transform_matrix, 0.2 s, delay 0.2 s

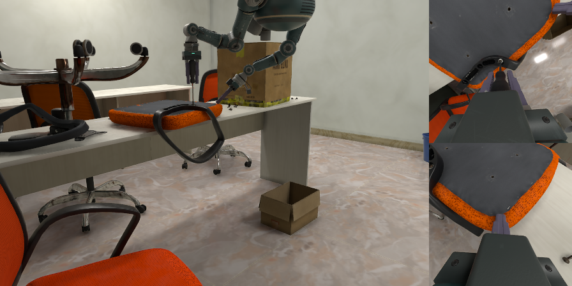R 305 131 832, 46 53 -71, 76 -65 0, 0. L 238 354 956, 0 -1 -100, -36 -93 1, 30. Camera -1031 1351 1075, 72 -64 -25, -67 -74 -1
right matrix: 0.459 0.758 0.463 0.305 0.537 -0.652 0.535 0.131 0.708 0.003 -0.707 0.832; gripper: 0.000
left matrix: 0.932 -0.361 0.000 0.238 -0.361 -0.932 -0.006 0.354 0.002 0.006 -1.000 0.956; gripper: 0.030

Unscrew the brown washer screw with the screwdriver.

right matrix: 0.468 0.757 0.455 0.304 0.548 -0.653 0.523 0.131 0.694 0.004 -0.720 0.822
left matrix: 0.818 0.575 -0.002 0.239 0.575 -0.818 0.002 0.353 0.000 -0.002 -1.000 0.957; gripper: 0.000
